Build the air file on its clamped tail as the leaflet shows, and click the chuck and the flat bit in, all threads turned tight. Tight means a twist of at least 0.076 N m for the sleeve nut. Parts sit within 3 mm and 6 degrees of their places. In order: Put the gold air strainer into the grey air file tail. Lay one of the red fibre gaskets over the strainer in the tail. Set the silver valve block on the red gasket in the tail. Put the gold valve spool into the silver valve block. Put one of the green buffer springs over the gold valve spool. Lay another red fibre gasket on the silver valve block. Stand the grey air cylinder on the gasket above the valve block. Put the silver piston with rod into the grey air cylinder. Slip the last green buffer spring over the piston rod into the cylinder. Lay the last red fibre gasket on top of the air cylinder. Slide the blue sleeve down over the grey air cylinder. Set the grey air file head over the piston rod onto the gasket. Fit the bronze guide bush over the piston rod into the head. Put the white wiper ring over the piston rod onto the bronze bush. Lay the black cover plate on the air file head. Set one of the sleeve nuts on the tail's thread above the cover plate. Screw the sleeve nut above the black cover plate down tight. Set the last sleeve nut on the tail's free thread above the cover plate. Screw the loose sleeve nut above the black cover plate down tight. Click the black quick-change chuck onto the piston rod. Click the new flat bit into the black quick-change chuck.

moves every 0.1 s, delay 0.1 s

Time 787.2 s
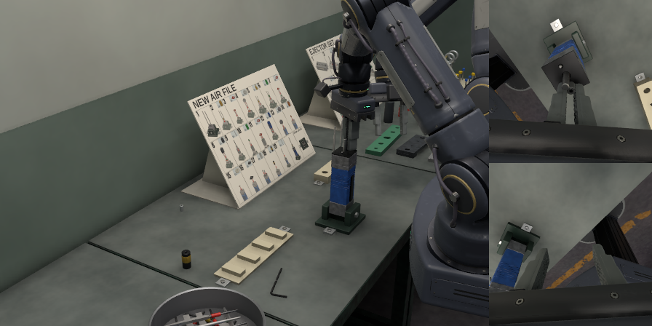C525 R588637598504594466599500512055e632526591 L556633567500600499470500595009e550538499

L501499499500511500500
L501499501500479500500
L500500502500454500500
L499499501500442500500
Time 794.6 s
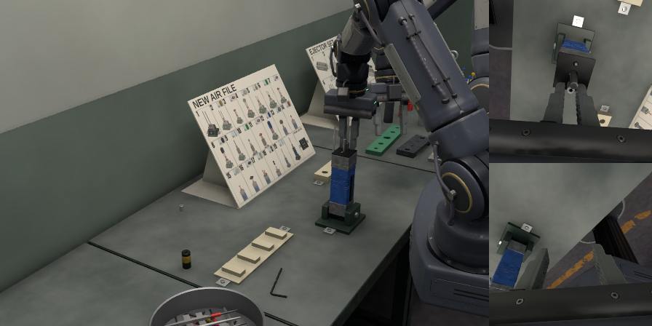C525 R588637598504594466599500512055e632526591 L555633569500600500406500535014e555536500

L497499499500444500486
L499499498500463500500
L500500498500489500500
L502500499500521500500
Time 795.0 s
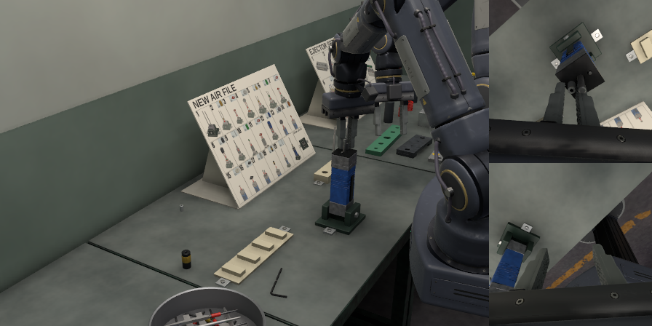C525 R588637598504594466599500512055e632526591 L554633569500600500404500471014e561534502

L503500499500546500500
L504499499500557500500
L504499498500559500500
L504499497500558500500
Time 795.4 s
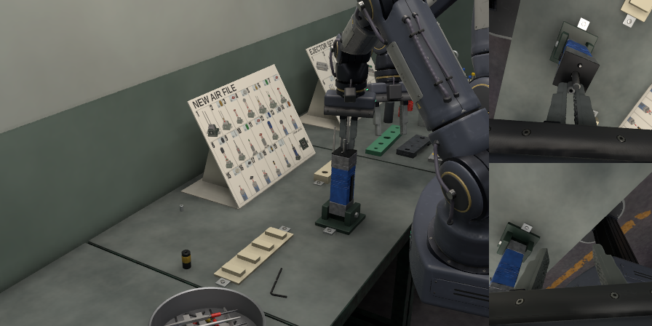C525 R588637598504594466599500512055e632526591 L555633569500600500407500537009e557535501

L503499497500559500500
L502499496500558500500
L502499496501556499510
L501499497500536499506
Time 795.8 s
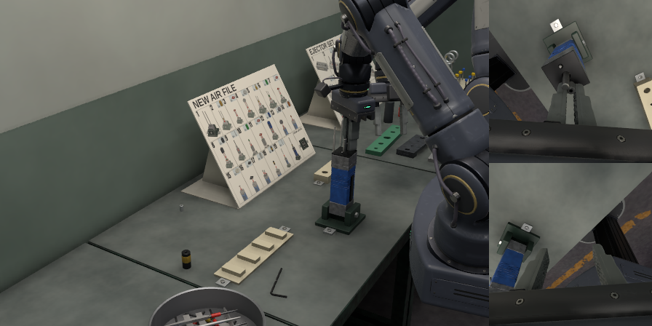C525 R588637598504594466599500512055e632526591 L556633567500600500469500595009e549538498

L500499499500512500500
L500499501500480500500
L500500501500454500500
L499499502500442500500
